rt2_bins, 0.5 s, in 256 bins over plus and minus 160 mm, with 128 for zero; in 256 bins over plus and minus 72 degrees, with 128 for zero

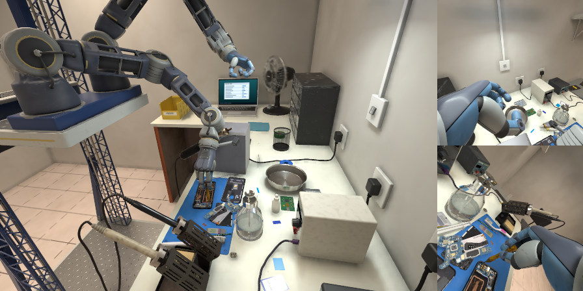R 643 -103 99, -2 -13 -99, -7 -99 13, 0, tips 14 36 103, 20 46 105, 3 48 105, -9 32 49. L 723 155 389, 0 -71 -71, -100 0 0, 14, tips 14 -21 91, 14 -58 92, 5 -36 62, -9 -34 55. Camera 813 -630 516, -21 87 -45, 98 20 -6

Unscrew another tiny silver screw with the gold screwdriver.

0 126 128 128 128 128 193 255 128 128 128 128 128 128 128 128 128 128 128 128 128 128 128 128 128 128 210 128 128 128 128 128 128 128 128 128 128 128 128
